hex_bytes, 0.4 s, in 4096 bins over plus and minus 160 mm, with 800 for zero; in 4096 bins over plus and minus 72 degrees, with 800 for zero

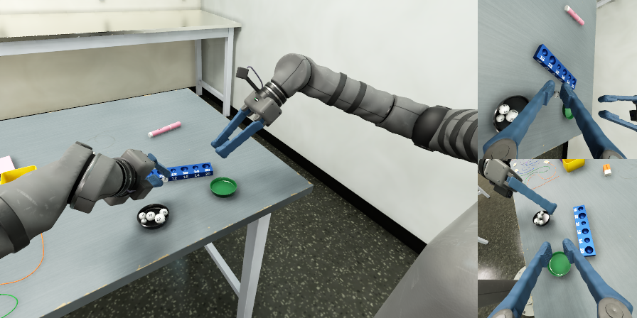R -20 370 558, -67 66 -35, -35 13 93, 22. L -157 413 491, 19 60 77, 61 -69 39, 11. Camera 487, 4 58 81, 100 -6 0

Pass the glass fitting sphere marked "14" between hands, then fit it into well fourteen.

82E865A7981684589FD268418A88C87107BA69CEB1
